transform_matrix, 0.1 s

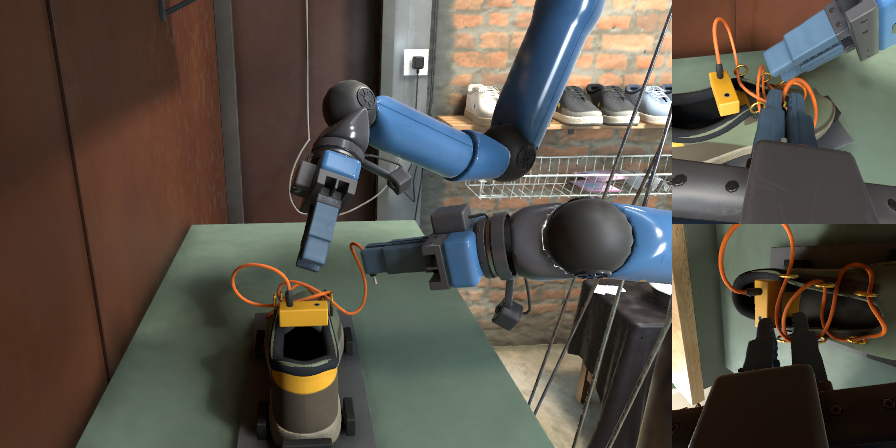R 563 88 170, 31 65 -70, 17 -76 -63, 16. L 493 130 181, 81 -52 -27, -54 -84 1, 6. Base. Camera 622 698 431, -13 -93 -34, -99 14 0
right matrix: 0.936 0.170 0.308 0.563 -0.075 -0.760 0.646 0.088 0.344 -0.627 -0.699 0.170; gripper: 0.016
left matrix: 0.230 -0.539 0.811 0.493 -0.135 -0.843 -0.521 0.130 0.964 0.010 -0.267 0.181; gripper: 0.006
base: 0.000 0.000 0.000

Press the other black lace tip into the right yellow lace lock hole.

right matrix: 0.936 0.169 0.309 0.564 -0.076 -0.761 0.644 0.089 0.344 -0.626 -0.699 0.169
left matrix: 0.060 -0.535 0.843 0.537 -0.033 -0.845 -0.534 0.147 0.998 0.004 -0.068 0.188; gripper: 0.000
